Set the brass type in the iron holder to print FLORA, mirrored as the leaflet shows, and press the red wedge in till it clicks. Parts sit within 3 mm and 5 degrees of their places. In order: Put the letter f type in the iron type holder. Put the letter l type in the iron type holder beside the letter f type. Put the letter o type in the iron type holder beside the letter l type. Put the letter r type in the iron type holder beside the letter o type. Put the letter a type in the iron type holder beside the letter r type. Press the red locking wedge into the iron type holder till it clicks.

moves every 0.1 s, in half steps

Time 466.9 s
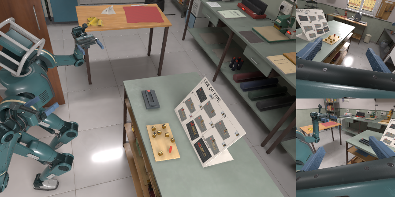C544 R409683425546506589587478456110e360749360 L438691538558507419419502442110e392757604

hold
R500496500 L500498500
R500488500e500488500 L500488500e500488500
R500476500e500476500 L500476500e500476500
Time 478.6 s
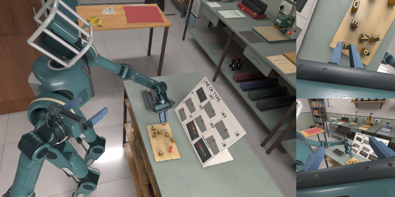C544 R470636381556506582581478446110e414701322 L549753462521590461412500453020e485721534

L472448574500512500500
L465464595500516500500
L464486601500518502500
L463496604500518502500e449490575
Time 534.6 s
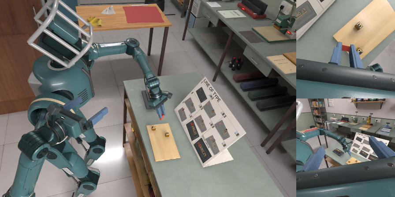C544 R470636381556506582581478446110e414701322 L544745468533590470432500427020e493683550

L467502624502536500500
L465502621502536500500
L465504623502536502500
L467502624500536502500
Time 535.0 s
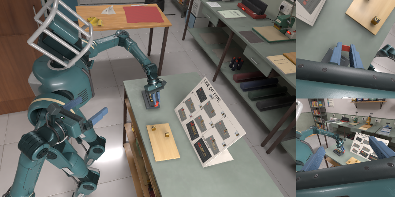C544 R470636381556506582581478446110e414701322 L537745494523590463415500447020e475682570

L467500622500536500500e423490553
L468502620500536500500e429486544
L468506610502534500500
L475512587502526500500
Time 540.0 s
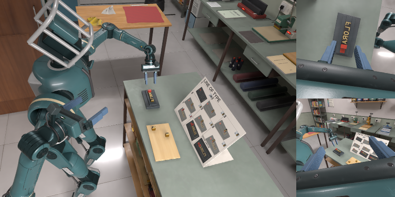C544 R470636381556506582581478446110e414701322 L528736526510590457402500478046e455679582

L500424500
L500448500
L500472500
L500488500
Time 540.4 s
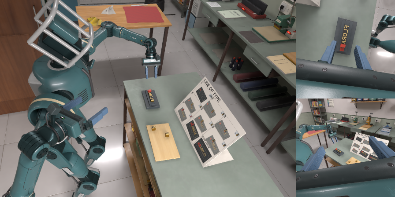C544 R470636381556506582581478446110e414701322 L528726526510590457402500478046e455677582

hold
hold
hold
hold
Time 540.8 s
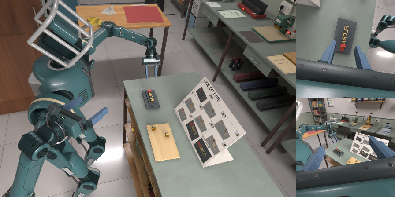C544 R470636381556506582581478446110e414701322 L528726526510590457402500478046e455676582

hold
hold
hold
hold
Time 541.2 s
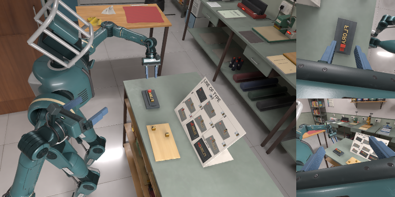C544 R470636381556506582581478446110e414701322 L528726526510590457402500478046e455677582

done
